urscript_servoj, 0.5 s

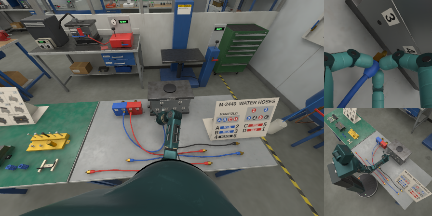R joints -4 16 97 39 -96 50, 574 119 71, 65 17 -74, 54 -79 29, 13, tips 0 -17 137, 10 6 135, -15 8 136. Torso joints 728. Base. Camera 104 17 767, 61 14 -78, 22 -98 0
servoj([-0.0620, 0.2764, 1.6905, 0.6864, -1.6803, 0.8700])
rq_move(232)
set_thumb([0.000, -0.017, 0.137])
set_index([0.010, 0.006, 0.135])
set_middle([-0.015, 0.008, 0.136])
set_torso([0.728])
set_base([0.000, 0.000, 0.0000])

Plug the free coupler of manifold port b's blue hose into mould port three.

servoj([-0.1557, 0.2787, 1.6106, 0.6514, -1.5828, 0.7546])
rq_move(255)
set_thumb([0.000, -0.008, 0.130])
set_index([0.010, 0.006, 0.136])
set_middle([-0.005, -0.003, 0.126])
